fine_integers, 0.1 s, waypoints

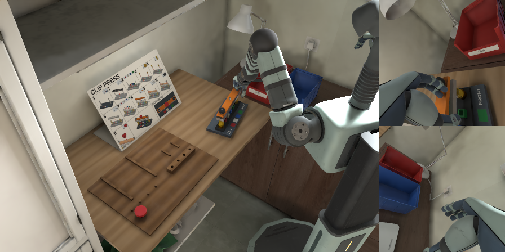R 428 -349 318, 0 0 -100, 100 0 0, 81, tips 13 -10 103, 18 89 104, 3 90 105, -11 90 102. L 545 164 133, 1 -1 -100, -100 8 -1, 41, tips 13 -13 104, 20 -66 105, 5 -65 105, -9 -34 55. Base. Camera -574 757 1091, 70 -21 -69, -30 -95 0
42760,-34895,31771,-22212,-22211,37,8060,1255,-1037,10329,1774,8900,10427,331,8963,10528,-1054,8990,10218,54525,16392,13297,-21309,23084,-154,4059,1259,-1264,10425,2011,-6647,10515,513,-6518,10473,-855,-3416,5524,0,0,0

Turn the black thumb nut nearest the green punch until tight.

42747,-34932,31752,-22220,-22210,34,8060,1251,-1032,10330,1776,8897,10428,329,8961,10529,-1056,8988,10219,55948,13388,13390,-21318,23081,-128,3991,1248,-1222,10422,2022,-6628,10510,503,-6567,10463,-853,-3394,5434,-25,-20,0
